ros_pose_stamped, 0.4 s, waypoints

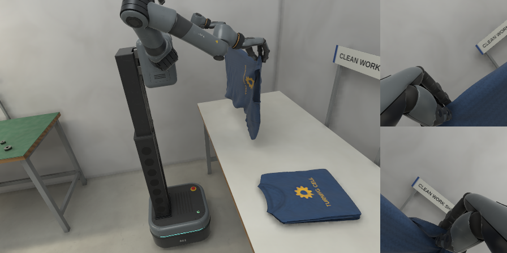R 501 -282 1370, 46 4 -89, 89 5 46, 0, tips 15 36 124, 24 49 124, 6 49 125, -13 46 120. L 509 313 1375, 46 -4 -89, -88 8 -46, 1, tips 16 -36 124, 24 -52 125, 6 -54 126, -13 -48 121. Base. Camera 78 -1249 1655, 7 86 -51, 98 -14 -11
right_pose: {position: {x: 0.5010, y: -0.2821, z: 1.3700}, orientation: {x: 0.666, y: 0.708, z: 0.176, w: 0.156}}
right_gripper: {position: 0.0000}
right_thumb: {thumb_x: 0.0154, thumb_y: 0.0356, thumb_z: 0.1244}
right_index: {index_x: 0.0236, index_y: 0.0487, index_z: 0.1243}
right_middle: {middle_x: 0.0056, middle_y: 0.0488, middle_z: 0.1254}
right_ring: {ring_x: -0.0125, ring_y: 0.0462, ring_z: 0.1199}
left_pose: {position: {x: 0.5086, y: 0.3127, z: 1.3745}, orientation: {x: -0.655, y: 0.718, z: -0.175, w: 0.161}}
left_gripper: {position: 0.0010}
left_thumb: {thumb_x: 0.0157, thumb_y: -0.0355, thumb_z: 0.1240}
left_index: {index_x: 0.0239, index_y: -0.0524, index_z: 0.1253}
left_middle: {middle_x: 0.0056, middle_y: -0.0537, middle_z: 0.1259}
left_ring: {ring_x: -0.0126, ring_y: -0.0476, ring_z: 0.1212}
base: {forward: 0.0000, left: 0.0000, turn_left: 0.000}

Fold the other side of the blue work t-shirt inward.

right_pose: {position: {x: 0.5018, y: -0.2828, z: 1.3994}, orientation: {x: 0.666, y: 0.708, z: 0.175, w: 0.158}}
right_thumb: {thumb_x: 0.0189, thumb_y: 0.0578, thumb_z: 0.1163}
right_index: {index_x: 0.0228, index_y: 0.0375, index_z: 0.1199}
right_middle: {middle_x: 0.0056, middle_y: 0.0419, middle_z: 0.1216}
right_ring: {ring_x: -0.0128, ring_y: 0.0460, ring_z: 0.1198}
left_pose: {position: {x: 0.5093, y: 0.3138, z: 1.4036}, orientation: {x: -0.655, y: 0.717, z: -0.174, w: 0.162}}
left_gripper: {position: 0.0000}
left_thumb: {thumb_x: 0.0186, thumb_y: -0.0568, thumb_z: 0.1163}
left_index: {index_x: 0.0229, index_y: -0.0402, index_z: 0.1205}
left_middle: {middle_x: 0.0056, middle_y: -0.0464, middle_z: 0.1225}
left_ring: {ring_x: -0.0131, ring_y: -0.0482, ring_z: 0.1211}
